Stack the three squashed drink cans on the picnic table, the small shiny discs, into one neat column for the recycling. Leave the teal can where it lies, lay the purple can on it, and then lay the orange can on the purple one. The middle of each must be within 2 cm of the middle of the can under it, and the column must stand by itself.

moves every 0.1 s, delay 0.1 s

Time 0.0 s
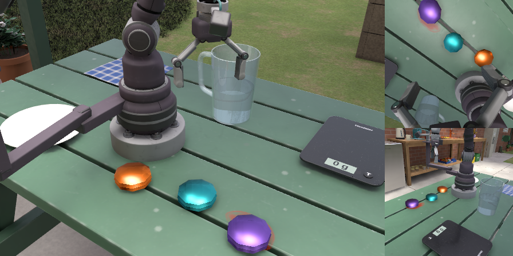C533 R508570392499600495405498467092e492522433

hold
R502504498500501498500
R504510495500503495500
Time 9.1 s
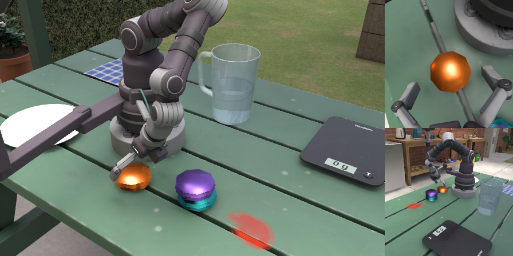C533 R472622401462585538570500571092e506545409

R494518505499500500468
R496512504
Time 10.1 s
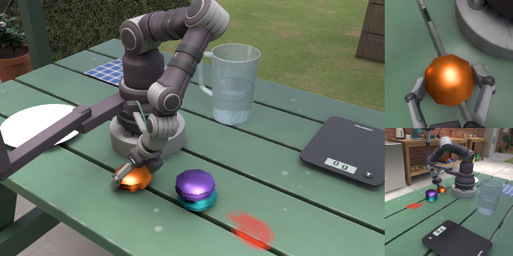C533 R471626403462585537570500571069e507549407

R501489500500495500500
R504479498500489500500
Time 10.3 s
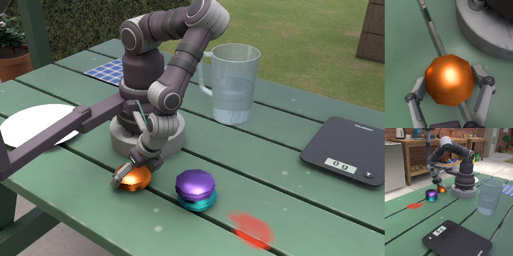C533 R471624403461585536569501573069e507548408

R508473496501482500500
R512471494501476500500
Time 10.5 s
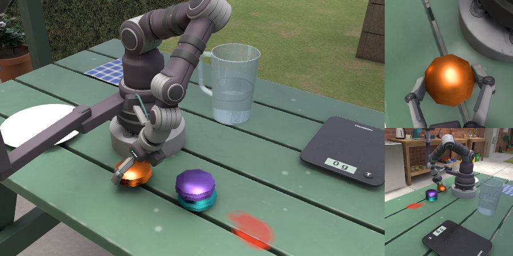C533 R472619402457585531559500581069e509545412

R516473493500472500500
R519478491500469500500
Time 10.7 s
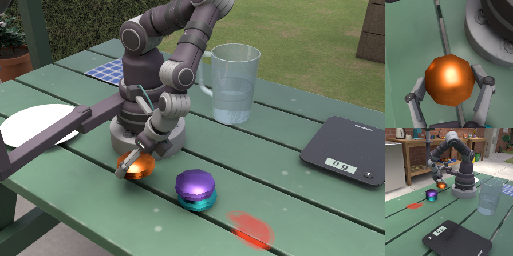C533 R475614400453585523545500589069e510541418

R521482490500468500500
R522487490500467500500
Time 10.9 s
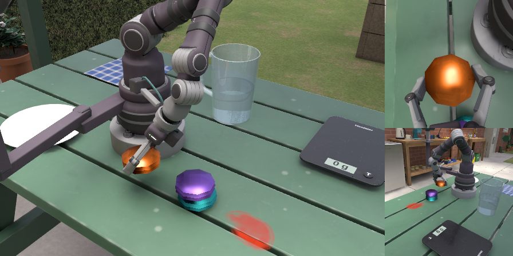C533 R479611399449585514527500596069e512539424

R522490490500467500500e508498530
R522492490500468500500
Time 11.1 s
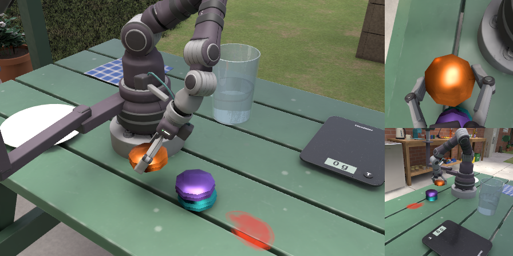C533 R483610397447585504508500600069e513538429

R522494490500468500500
R522495489500468500500
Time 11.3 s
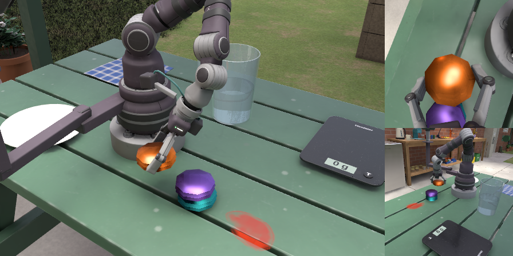C533 R487609395447585494489500599069e514538433

R522496489500468500500
R522497489500468500500
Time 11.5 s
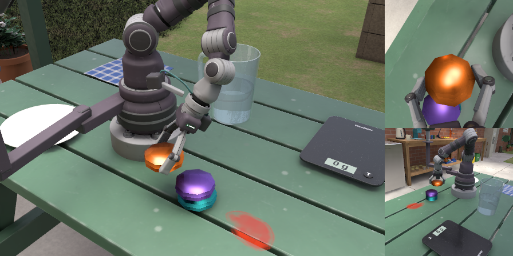C533 R489608394449585487475500597069e514538437

R522499490500468500500
R522500490500468500500
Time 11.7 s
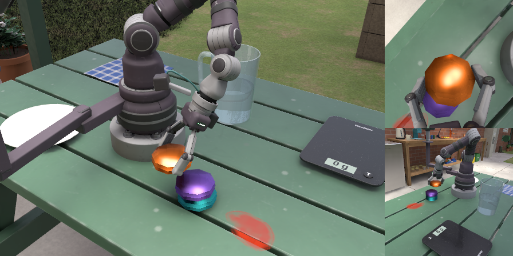C533 R494608392453585475452500588069e514538440

R522501490500469500500
R520502491500473500500
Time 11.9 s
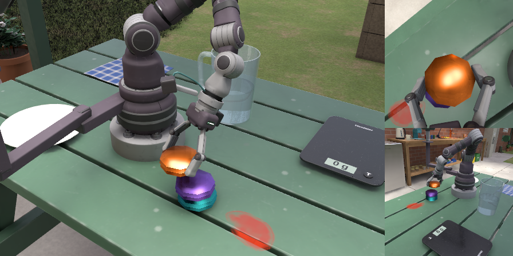C533 R497608390457585469441500580069e515539442

R516503493500477500500
R512504495500483500500
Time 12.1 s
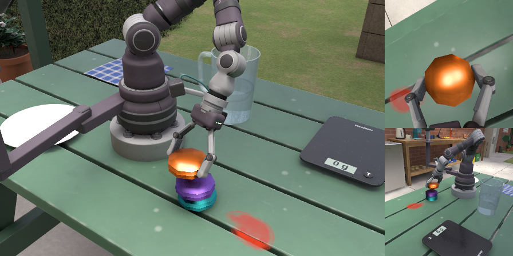C533 R500608389462585463429499571069e515539444

R507505497500489499500
hold
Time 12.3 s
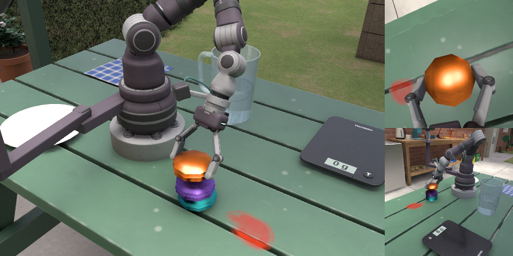C533 R502609388465585460424500565069e515540444

hold
R501500500500499500500
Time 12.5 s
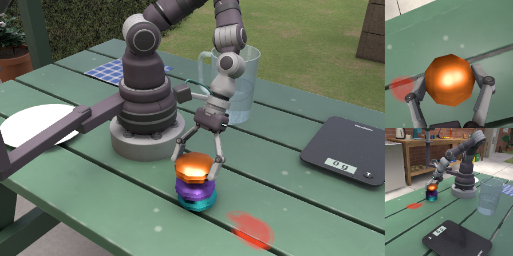C533 R502609388466585459423500564069e515540444

hold
hold
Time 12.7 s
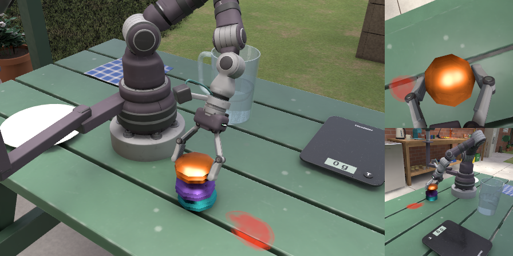C533 R502609388467585459422500563069e515540444

hold
R499504500
R499507499
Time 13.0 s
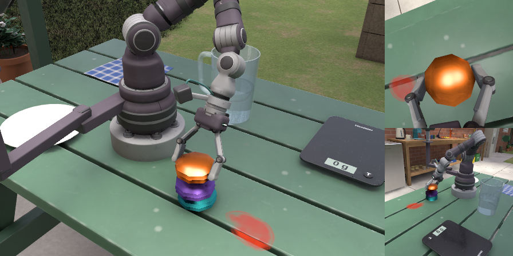C533 R502609388467585459422500563069e515540444

R500509499
R500508500500500500522
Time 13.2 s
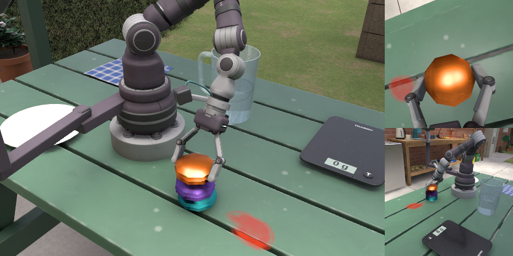C533 R502611388467585459423500563069e516541444

R500506500
R500504500
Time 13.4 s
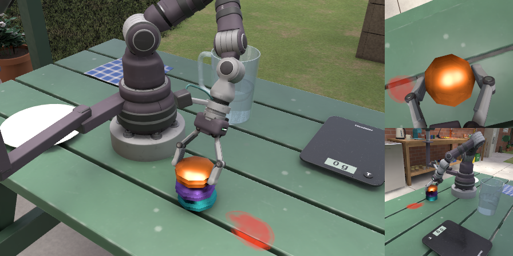C533 R502612388466585459423500563069e517542444

hold
hold
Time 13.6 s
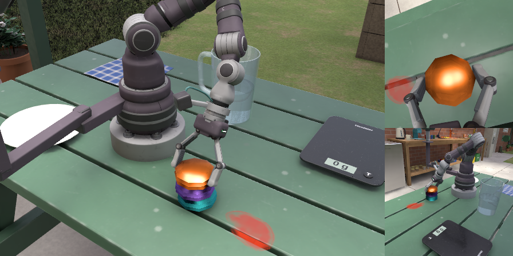C533 R502613388466585459423500563082e517542443

hold
hold
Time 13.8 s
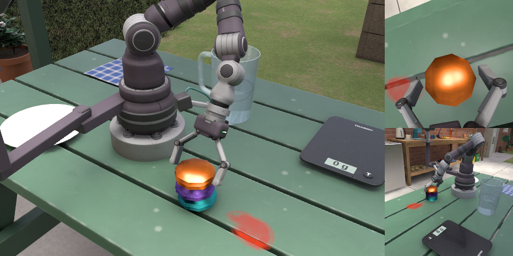C533 R502613388466585459423500563092e517542443

hold
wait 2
R501495501
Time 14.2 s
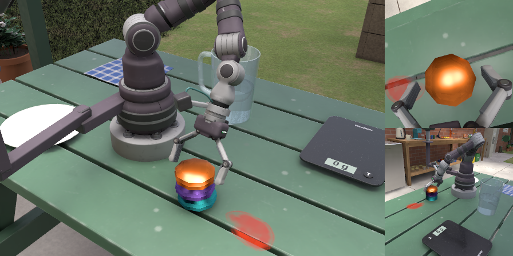C533 R502613388466585459423500563092e517542443

R503488503e496495508
R506477507e489487514
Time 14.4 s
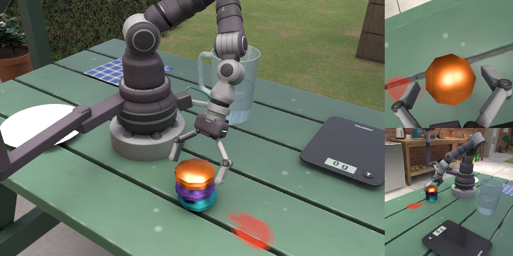C533 R503610388466585459423500563092e516541444

R509467511
R511464514
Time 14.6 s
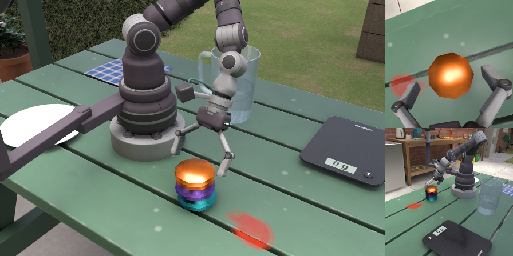C533 R504605390467585459423500563092e514538447

R511466515
R509474512
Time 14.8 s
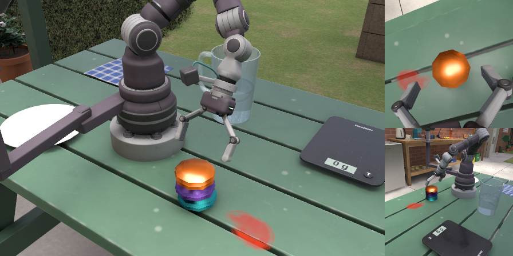C533 R506599393467585459423500563092e510535450

R507483509
R504491505
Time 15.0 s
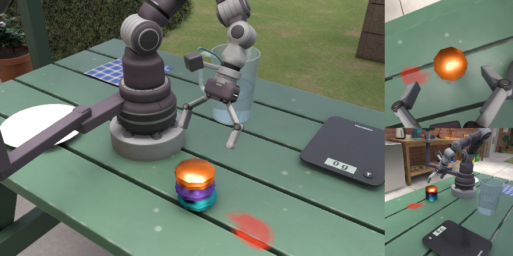C533 R507597394467585459423500563092e507533452

hold
hold
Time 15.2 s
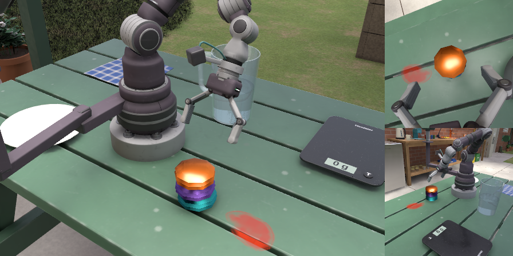C533 R507596395466585459423500563092e507532452

hold
hold
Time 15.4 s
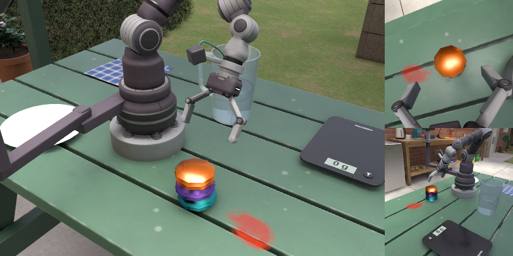C533 R507596395466585459423500563092e507532452

hold
hold
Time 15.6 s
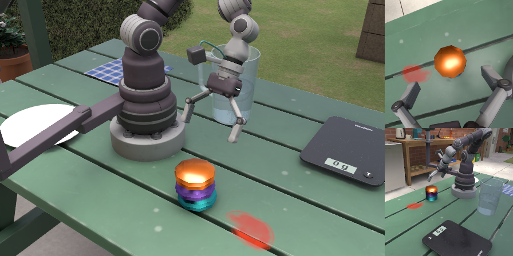C533 R507596395466585459423500563092e507532452

hold
hold
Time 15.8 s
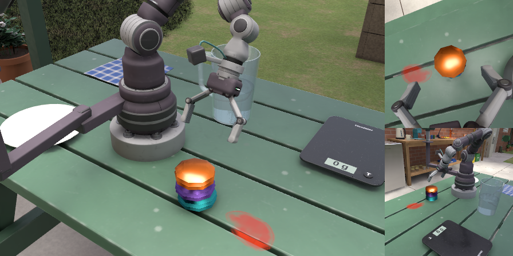C533 R507596395466585459423500563092e507532452

hold
hold
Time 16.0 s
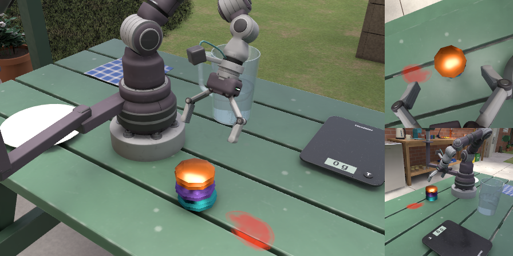C533 R507596395466585459423500563092e507532452

done
